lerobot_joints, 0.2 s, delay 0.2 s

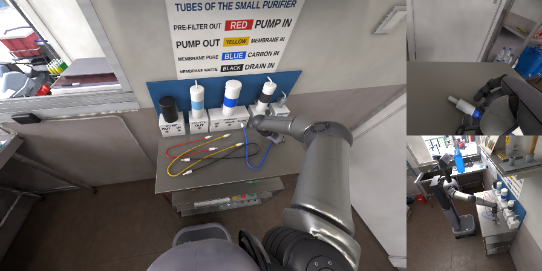R joints 102 45 34 71 78 77 -3, 511 -461 6, 33 -35 -88, -72 -69 0, 15, tips 14 20 90, 14 59 91, 6 36 62, -9 34 55. Torso joints 720. Base. Head -8 52. Camera 126 -13 606, 61 -8 -79, -14 -99 0
{"j1.pos": 102.0, "j2.pos": 44.5, "j3.pos": 33.6, "j4.pos": 70.9, "j5.pos": 78.1, "j6.pos": 76.9, "j7.pos": -2.9, "grip.pos": 19, "thumb_x.pos": 14.1, "thumb_y.pos": 19.9, "thumb_z.pos": 90.0, "index_x.pos": 14.0, "index_y.pos": 58.9, "index_z.pos": 91.2, "middle_x.pos": 5.6, "middle_y.pos": 36.1, "middle_z.pos": 62.5, "ring_x.pos": -8.5, "ring_y.pos": 33.9, "ring_z.pos": 55.2, "t1.pos": 720.5, "forward.pos": 0.0, "left.pos": 0.0, "turn_left.pos": 0.0, "pan.pos": -8.0, "tilt.pos": 52.0}

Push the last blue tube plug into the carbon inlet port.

{"j1.pos": 100.2, "j2.pos": 43.8, "j3.pos": 33.9, "j4.pos": 68.7, "j5.pos": 78.3, "j6.pos": 75.8, "j7.pos": -3.4, "grip.pos": 19, "thumb_x.pos": 14.0, "thumb_y.pos": 20.0, "thumb_z.pos": 89.9, "index_x.pos": 14.1, "index_y.pos": 59.8, "index_z.pos": 91.7, "middle_x.pos": 5.7, "middle_y.pos": 36.3, "middle_z.pos": 62.1, "ring_x.pos": -8.5, "ring_y.pos": 33.9, "ring_z.pos": 55.3, "t1.pos": 720.5, "forward.pos": 0.0, "left.pos": 0.0, "turn_left.pos": 0.0, "pan.pos": -7.9, "tilt.pos": 52.0}
